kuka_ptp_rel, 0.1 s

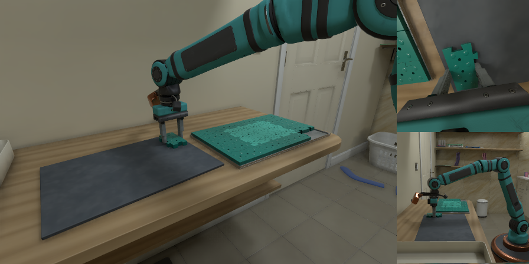R joints -14 19 89 0 71 14, 814 192 26, 0 0 -100, -1 100 0, 55. Camera 177 508 316, 77 -52 -36, -57 -82 -2

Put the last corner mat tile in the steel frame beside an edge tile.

PTP_REL {A1 0.03, A2 -0.16, A3 -0.40, A4 0.00, A5 0.56, A6 -0.03}
GRIP(44.7)
